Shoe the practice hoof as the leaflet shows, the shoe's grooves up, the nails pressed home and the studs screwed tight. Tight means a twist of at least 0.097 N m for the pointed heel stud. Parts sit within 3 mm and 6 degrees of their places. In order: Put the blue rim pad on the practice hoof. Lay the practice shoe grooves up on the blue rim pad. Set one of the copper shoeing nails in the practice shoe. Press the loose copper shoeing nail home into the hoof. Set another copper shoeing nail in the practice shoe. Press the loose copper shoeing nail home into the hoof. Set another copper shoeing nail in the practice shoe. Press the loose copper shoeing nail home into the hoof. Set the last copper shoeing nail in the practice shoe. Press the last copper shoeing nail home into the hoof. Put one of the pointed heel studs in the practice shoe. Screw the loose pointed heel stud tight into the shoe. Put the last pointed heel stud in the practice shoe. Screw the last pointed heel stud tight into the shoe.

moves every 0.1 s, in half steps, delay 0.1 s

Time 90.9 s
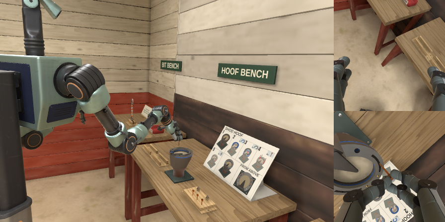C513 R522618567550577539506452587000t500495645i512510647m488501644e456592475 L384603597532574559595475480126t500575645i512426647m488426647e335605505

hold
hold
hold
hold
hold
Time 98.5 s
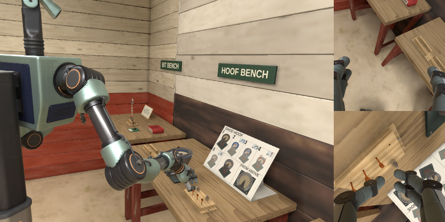C513 R539650496553574541504449586014t500484645i512516647m488515646e473586403 L384603597532574559595475480126t500575645i512426647m488426647e335605505

hold
hold
hold
R498496501
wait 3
R500510500499498503500
R502522499501494506500
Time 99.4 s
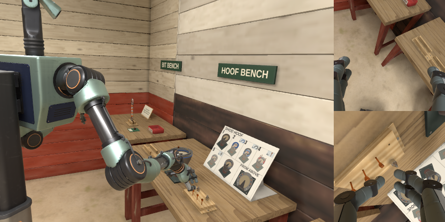C513 R539651496552575541504450586014t500484645i512516647m488515646e474586404 L384603597532574559595475480126t500575645i512426647m488426647e335605505

R502528499500492509500
R502528499500492509500
R500522500
R497516499
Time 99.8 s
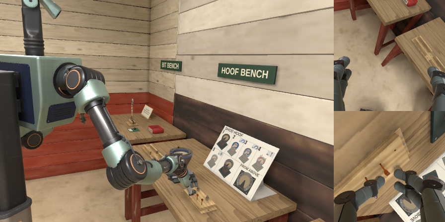C513 R540656496546577543503450586014t500484645i512516647m488515646e474587405 L384603597532574559595475480126t500575645i512426647m488426647e335605505

hold
hold
hold
R499498498t500504501i500495500m500496501
hold
